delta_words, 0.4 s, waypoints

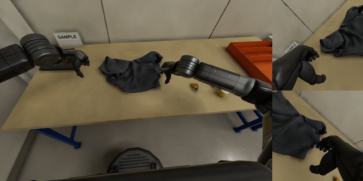R 168 475 443, -1 100 9, -10 -9 99, 59, tips 14 10 124, 21 84 126, 4 84 125, -13 85 121, -28 87 109. L -255 382 406, 1 100 8, -8 8 -99, 60, tips 15 -9 124, 21 -84 125, 3 -85 125, -13 -85 122, -27 -87 109. Base. Head -5 52. Camera 585, 0 81 59, 100 0 0

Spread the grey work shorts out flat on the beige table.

R left 31 down 47 away 12 tipaway 0 open 1t500500500i500500500m500500500r500500500l500500500 L right 0 close 1t500500500i500500500m500500500r500500500l500500500 B500500500 E500500
